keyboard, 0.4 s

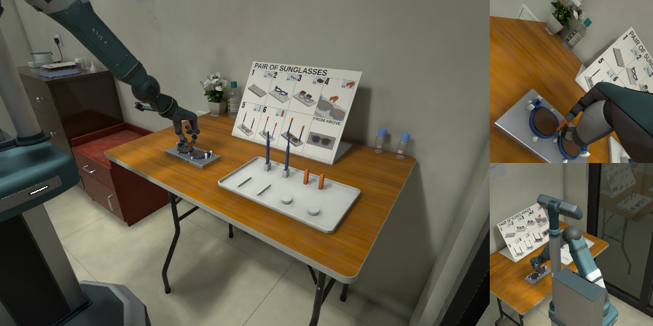R -193 380 862, 10 99 -2, 66 -5 75, 4, tips 15 32 124, 16 60 125, 7 44 65. Base. Camera 433, -1 48 88, 100 2 0

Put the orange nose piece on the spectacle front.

> d3 f8 s2 x4
